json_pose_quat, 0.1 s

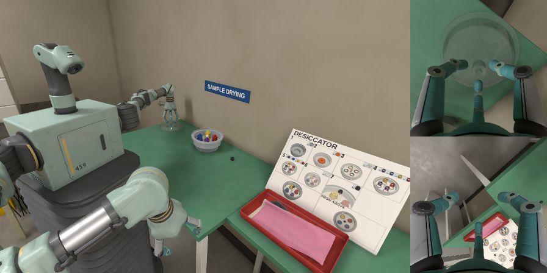R 489 -30 135, -1 39 -92, 0 92 39, 80, tips 0 -48 147, 41 24 147, -42 24 147. L -178 796 53, 0 0 -100, -64 77 0, 45, tips 0 30 146, 27 -15 147, -27 -16 146. Base. Camera 725 -332 616, -42 79 -44, 87 48 3
{"right": {"position": [0.489, -0.030, 0.135], "rotation": [0.003, 0.003, -0.980, -0.200], "gripper": 0.080, "thumb": [0.000, -0.048, 0.147], "index": [0.041, 0.024, 0.147], "middle": [-0.042, 0.024, 0.147]}, "left": {"position": [-0.178, 0.796, 0.053], "rotation": [0.000, -0.338, 0.941, -0.001], "gripper": 0.045, "thumb": [0.000, 0.030, 0.146], "index": [0.027, -0.015, 0.147], "middle": [-0.027, -0.016, 0.146]}, "base": [0.000, 0.000, 0.000]}

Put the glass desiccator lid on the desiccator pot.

{"right": {"position": [0.489, -0.030, 0.136], "thumb": [0.000, -0.049, 0.147], "index": [0.042, 0.024, 0.147]}, "left": {"position": [-0.178, 0.797, 0.046], "gripper": 0.046, "thumb": [0.000, 0.031, 0.146], "index": [0.027, -0.016, 0.147], "middle": [-0.027, -0.015, 0.146]}}
